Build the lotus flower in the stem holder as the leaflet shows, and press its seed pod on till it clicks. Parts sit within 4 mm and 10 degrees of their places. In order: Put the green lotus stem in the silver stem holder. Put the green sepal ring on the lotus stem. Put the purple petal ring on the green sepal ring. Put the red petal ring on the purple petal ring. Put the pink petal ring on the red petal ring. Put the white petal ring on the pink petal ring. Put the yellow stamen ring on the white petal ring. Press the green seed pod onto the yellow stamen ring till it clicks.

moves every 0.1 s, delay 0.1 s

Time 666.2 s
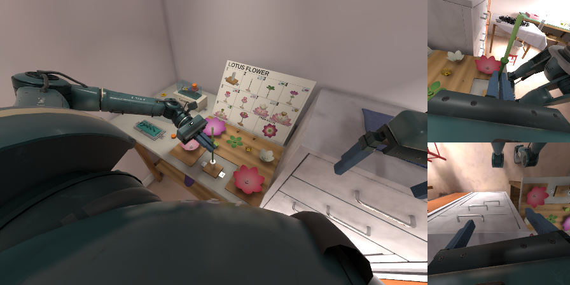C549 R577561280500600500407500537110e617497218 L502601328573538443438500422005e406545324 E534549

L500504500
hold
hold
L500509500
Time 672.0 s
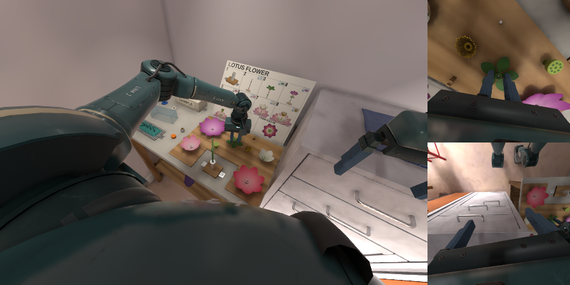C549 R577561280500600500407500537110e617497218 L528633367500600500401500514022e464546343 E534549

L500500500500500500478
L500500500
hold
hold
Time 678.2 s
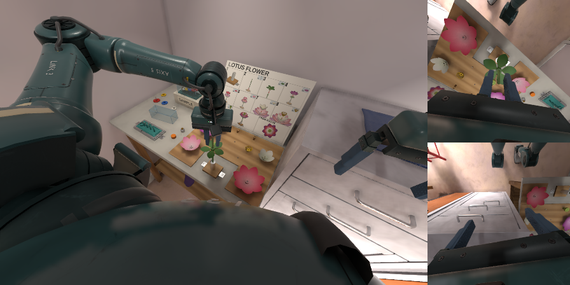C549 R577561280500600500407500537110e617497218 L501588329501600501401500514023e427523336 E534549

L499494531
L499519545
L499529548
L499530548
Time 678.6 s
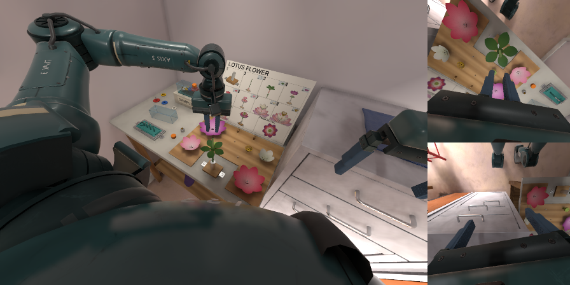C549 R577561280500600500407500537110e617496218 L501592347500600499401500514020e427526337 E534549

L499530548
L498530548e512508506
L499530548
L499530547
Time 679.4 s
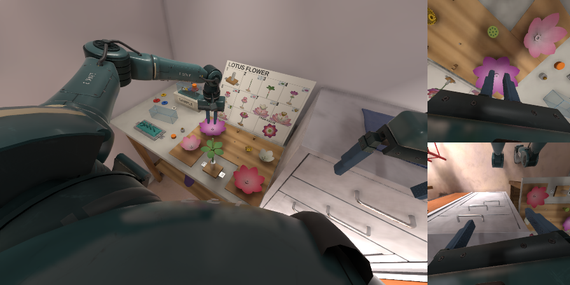C549 R577561280500600500407500537110e617497218 L500617383500600499401500514020e441537343 E534549

L500524521
L501514511
L501507506
L501503502
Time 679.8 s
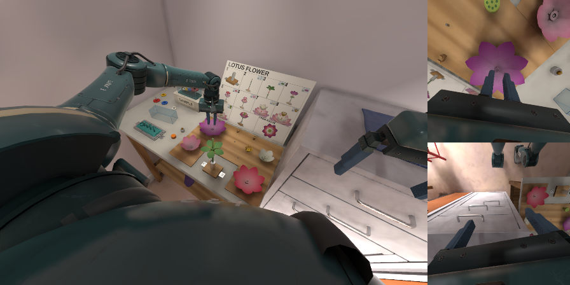C549 R577561280500600500407500537110e617497218 L500624389500600499401501514020e447542343 E534549

hold
hold
hold
L501508501
L502515501
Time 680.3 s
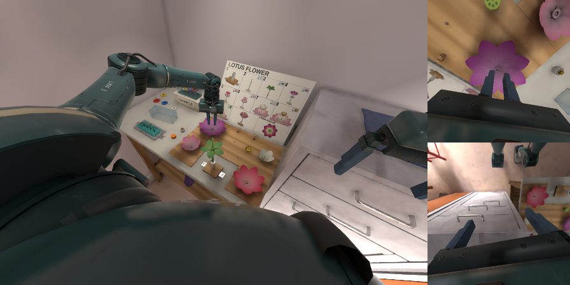C549 R577561280500600500407500537110e617497218 L500625390500600500401501514020e447543343 E534549

L502518501
L501517500501501501500
L500514500
L500510500500500500500
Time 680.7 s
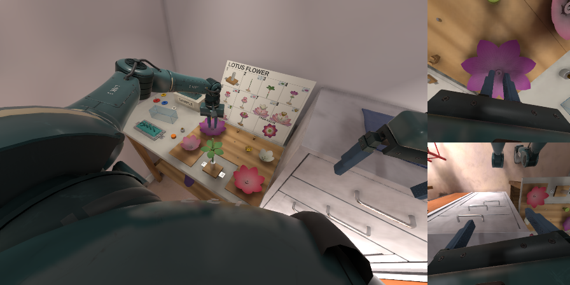C549 R577561280500600500407500537110e617497218 L500632390499600500401499515020e450546343 E534549

L500505500
L500503500
L500503499500500500480
hold
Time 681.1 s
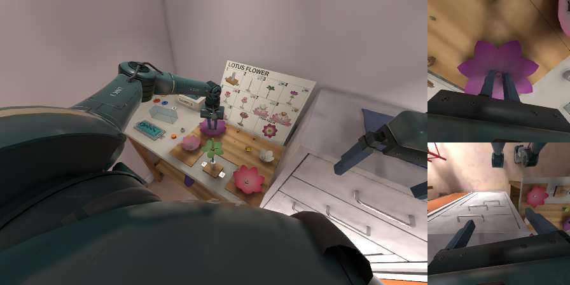C549 R577561280500600500407500537110e617497218 L501633390500600500401500514018e450547344 E534549

hold
hold
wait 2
L500492497
L500481493500499500500
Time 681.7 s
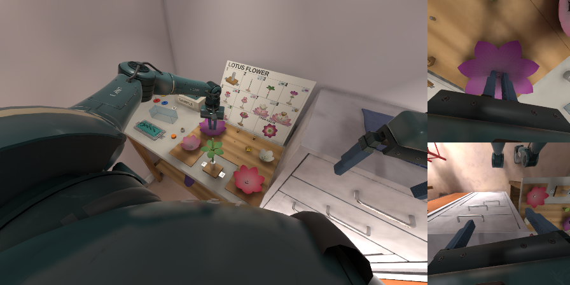C549 R577562280500600500407500537110e617497218 L501632389500600500401500514013e449546343 E534549

L500467485500498500500e484476500
L500460476500497500500
L500457470499496500500
L500458466499495500500
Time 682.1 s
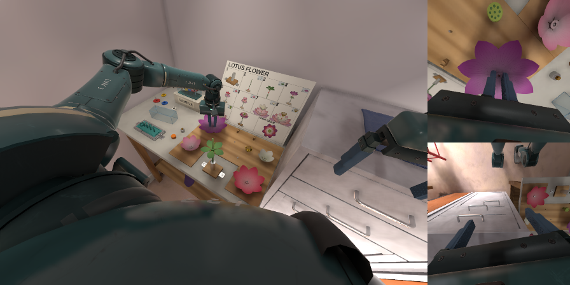C549 R577562280500600500407500537110e617497218 L501619382500600501401500511013e440537342 E534549

L500458465499495500500
L500458464500496500500
L500458463500496500500
L500458463499495501500
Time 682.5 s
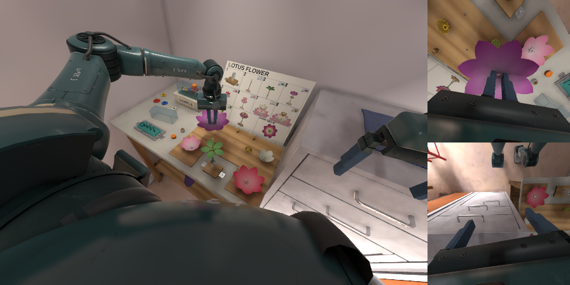C549 R577562280500600500407500537110e617497218 L501599365501600501400501504013e431529339 E534549

L501460465499496501500
L500464468499496500500e490485493
L500472476
L500481484499498500500
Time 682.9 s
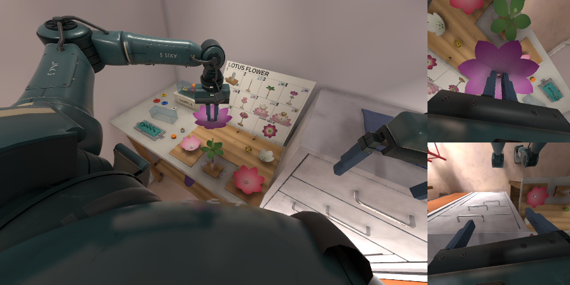C549 R577561280500600500407500537110e617497218 L500584352500600501400501498013e427523336 E534549

L500490491
L501496496
hold
L500499500
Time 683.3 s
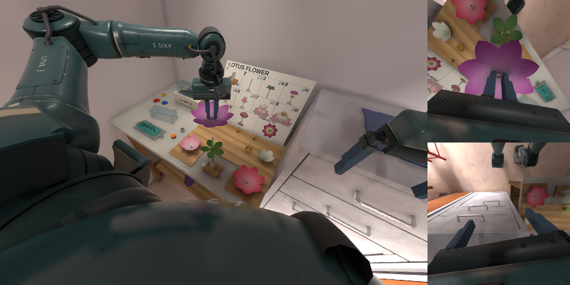C549 R577561280500600500407500537110e617497218 L501581350500600500400500497013e427522336 E534549

hold
L500500500
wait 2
L500501490
L500501479
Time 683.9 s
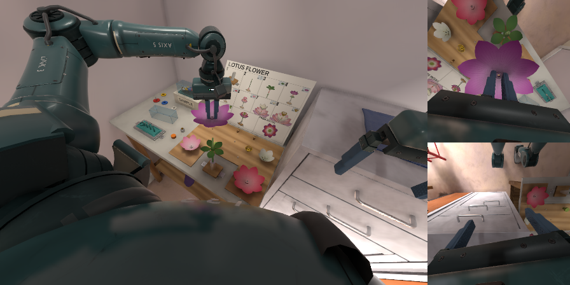C549 R577561280500600500407500537110e617497218 L501581348500600500400500497013e426522336 E534549

L500501469
L501501463
L501501464
L501501470
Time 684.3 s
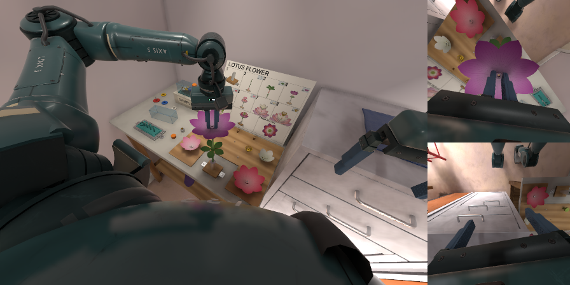C549 R577561280500600500407500537110e617497218 L501582334500600501400500497013e426522336 E534549

L501503481
L500505491
L500506497e502498500
L500506499
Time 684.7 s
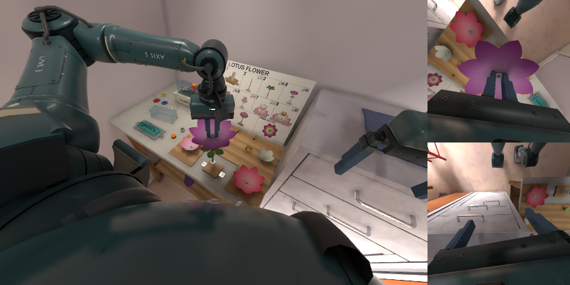C549 R577561280500600500407500537110e617497218 L501584329500600500400500497013e426522336 E534549

L500505500
L500504500
L500503500
L500501500
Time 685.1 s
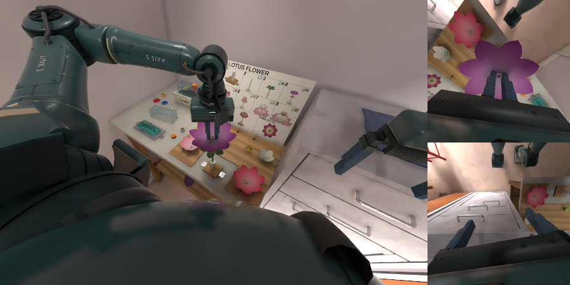C549 R577561280500600500407500537110e617497218 L501585329500600500400500497013e426522336 E534549

hold
hold
L500509500
L500518500
L500523500
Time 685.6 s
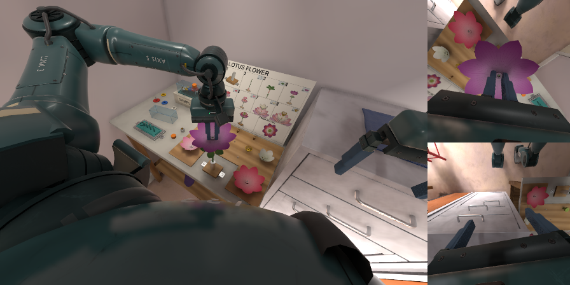C549 R577561280500600500407500537110e617496218 L501589329500600500400500497013e427523336 E534549

L500522500
L500517500501500500500
L500511500
hold
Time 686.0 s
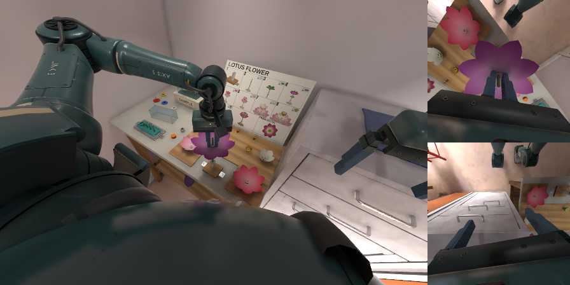C549 R577561280500600500407500537110e617497218 L501596329500600501400500497013e428526337 E534549

hold
hold
L500500500500500500510
L500500500500500500507
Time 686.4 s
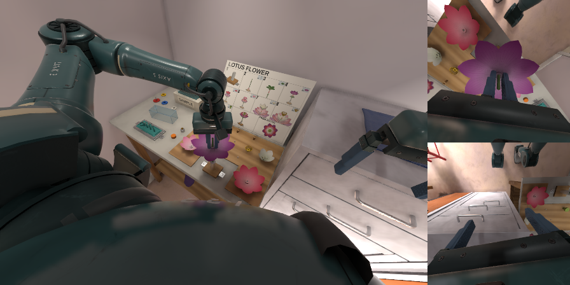C549 R577561280500600500407500537110e617497218 L501596329500600501400500497021e428526337 E534549

hold
L500501500
L500499500
L500489500
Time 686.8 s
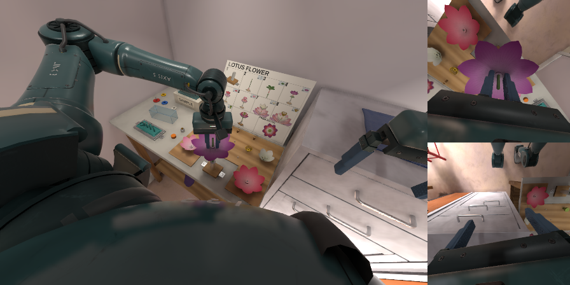C549 R577561280500600500407500537110e617497218 L501596329500600501400500497020e428526337 E534549

L502475500500500500540
L508464498500501500540e505481498
L517461495500503500540e515478501
L533474491500507500540e534482507
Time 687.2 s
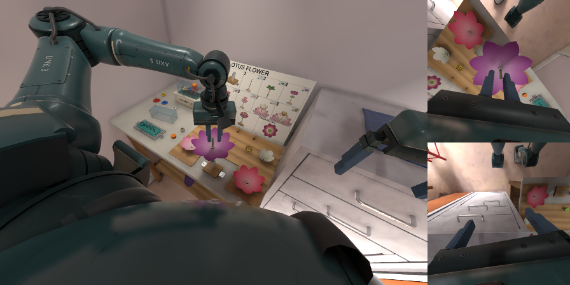C549 R577561280500600500407500537110e617497218 L506581327500600501400500500020e430520337 E534549

L547491487499511500540e552487511
L554500485499513500540
L555502485500513500540
L555506485500514500540
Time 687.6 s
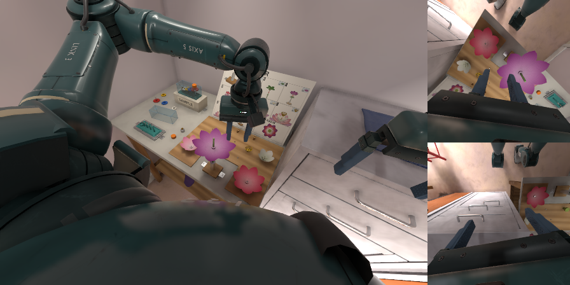C549 R577562280500600500407500537110e617497218 L526581322500600500401500516049e454516341 E534549

L552514485500515500540
L541529489500517499540e544512498
L528543493500518499540
L511552498500516499534
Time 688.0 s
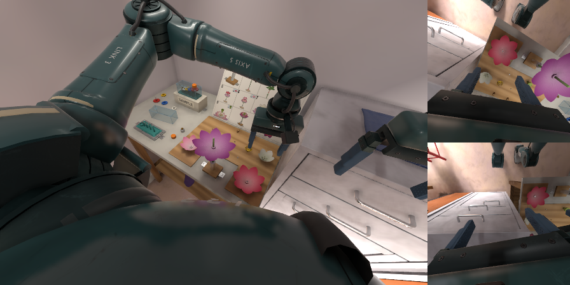C549 R577561280500600500407500537110e617497218 L544595317499600500409499542089e474521340 E534549

L497555501500514499500
L489555503500513499500
L488550504500512500500
L490539503500509500500
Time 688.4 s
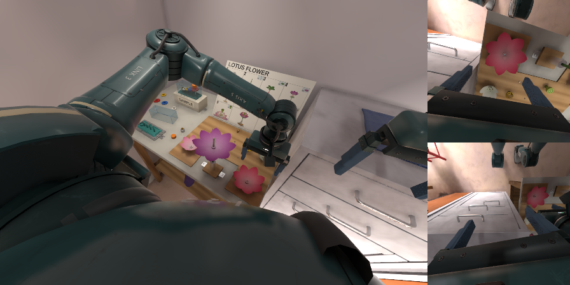C549 R577561280500600500407500537110e617497218 L541614318500600500417500557110e475533342 E534549

L494525502500505500500
L496513501500503500500
L498506500
hold
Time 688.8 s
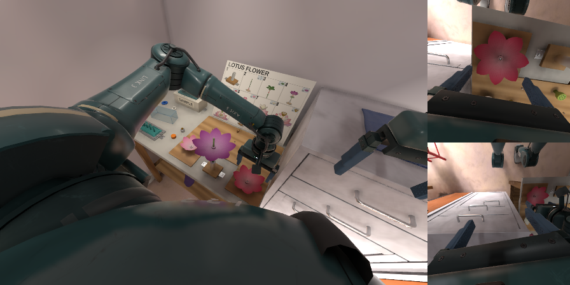C549 R577561280500600500407500537110e617497218 L539622318500600500421500561110e474537342 E534549

L500501500
hold
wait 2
L500508499500501500500e504501499
L500515498
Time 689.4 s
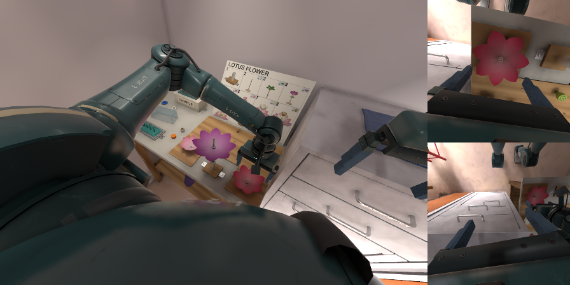C549 R577561280500600500407500537110e617497218 L539623318500600500421500561110e475537342 E534549

L500516499501501500500
L500512500
L500507500
hold
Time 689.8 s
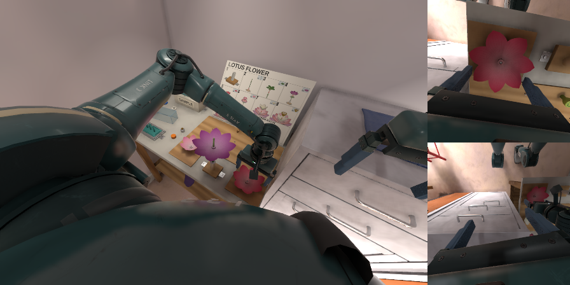C549 R577561280500600500407500537110e617497218 L539628318500600500422499562110e476540342 E534549

hold
L500500500500500500460
L500500500500500500460
L500500500500500500460
L500500500500500500460
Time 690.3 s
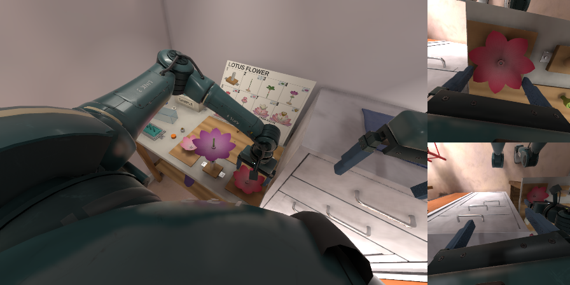C549 R577561280500600500407500537110e617497218 L539628318500600500422499562099e476540342 E534549

L500500500500500500490
L500500500500500500490
L500500500500500500490
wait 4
L500489500
L501478500500499500500
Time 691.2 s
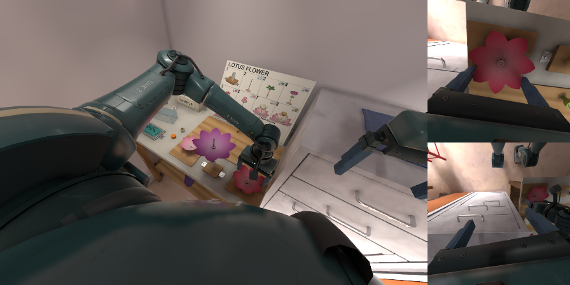C549 R577561280500600500407500537110e617497218 L539625318500600501422499562099e476539342 E534549

L504465499500497500500
L506457498500495500500
L506451498500495500500
L505449499499495500500
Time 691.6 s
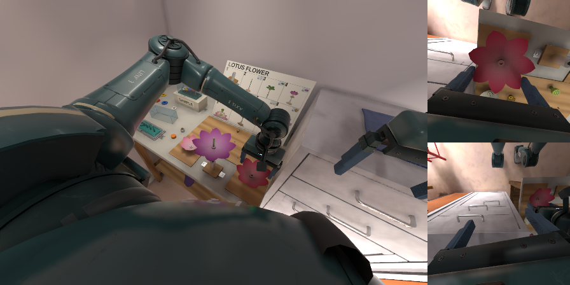C549 R577561280500600500407500537110e617497218 L541610317500600501418500557099e474530342 E534549

L501448503499494500500e490471498
L495450509500494500500
L485456517500493501500
L476464525500493501500
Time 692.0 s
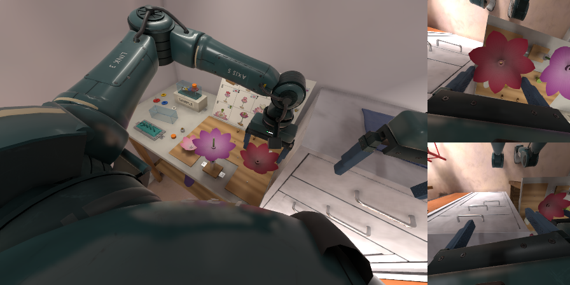C549 R577561280500600500407500537110e617497218 L537587322500600500412500548099e468520341 E534549

L469474531500493500500
L466483533500494500500
L463489535500494501500
L462492536500494501500e460500496
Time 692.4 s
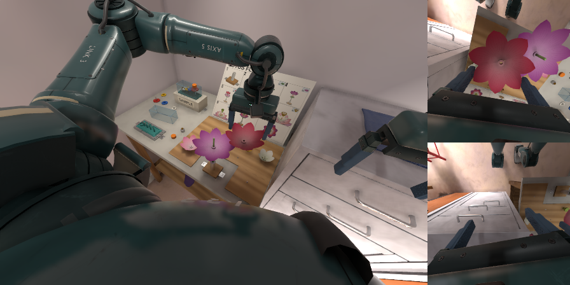C549 R577561280500600500407500537110e617497218 L523580336500600500408500540099e450518341 E534549

L464493535500495500500
L468493531500496500500
L476495523501497501500
L484497515501497501500
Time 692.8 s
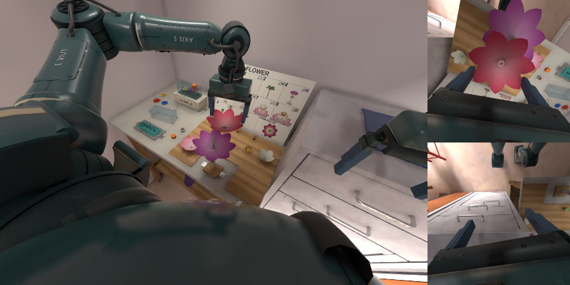C549 R577561280500600500407500537110e617497218 L511578347500600500406500535099e437520339 E534549

L491498508
L496499504
hold
hold
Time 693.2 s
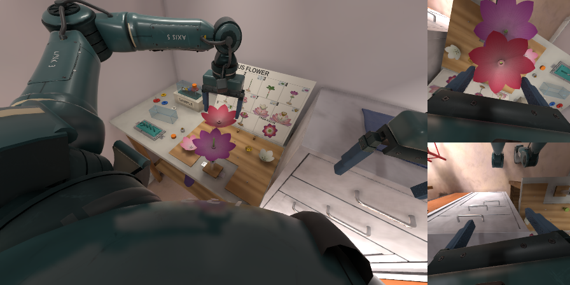C549 R577561280500600500407500537110e617497218 L509577350499600501406499534099e434520339 E534549

L500500500
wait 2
L497501489
L494501478
L491501470
